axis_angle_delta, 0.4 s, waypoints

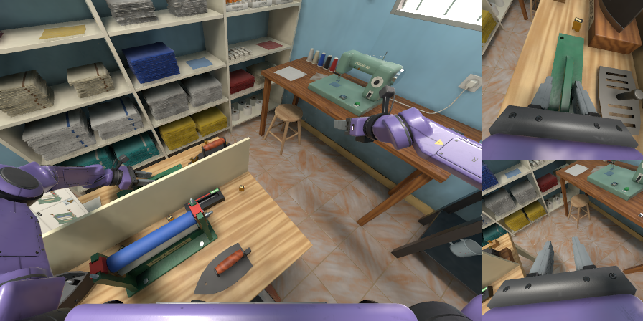R 604 -349 325, 82 9 -57, 11 -99 0, 38. L 578 417 29, 41 -60 -69, -83 -56 0, 40. Base. Head 0 50. Camera 127 0 704, 64 0 -77, 0 -100 0

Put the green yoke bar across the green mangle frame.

right position: 0.0 0.0 0.0
left position: 0.0 0.0 0.0; gripper: 0.0
base: 0.0 0.0 0.0
